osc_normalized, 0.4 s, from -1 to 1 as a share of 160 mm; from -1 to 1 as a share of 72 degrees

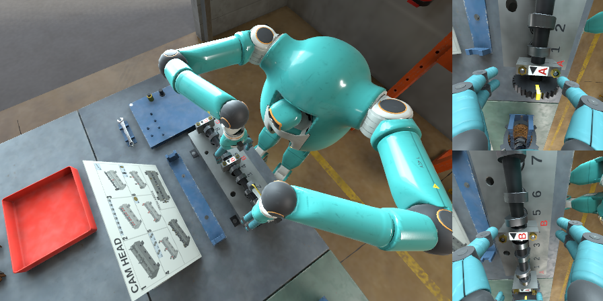R 372 -63 160, 0 0 -100, -97 26 0, 97, tips 0 -59 145, 12 55 146, -12 56 147. L 465 145 160, 0 1 -100, -97 25 0, 97, tips 0 59 145, 12 -56 146, -12 -55 147. Base. Camera 597 123 822, -29 -29 -91, -68 73 -1

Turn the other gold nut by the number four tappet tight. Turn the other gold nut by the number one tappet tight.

[0.059, 0.216, 0.000, 0.000, 0.000, 0.000, -0.50, 0.000, -0.001, -0.001, 0.000, 0.000, 0.000, 0.000, 0.000, 0.000, -0.061, -0.219, -0.005, 0.000, 0.000, 0.000, -0.51, 0.000, 0.009, 0.000, 0.000, 0.000, 0.000, 0.000, 0.000, 0.000, 0.000, 0.000, 0.000]
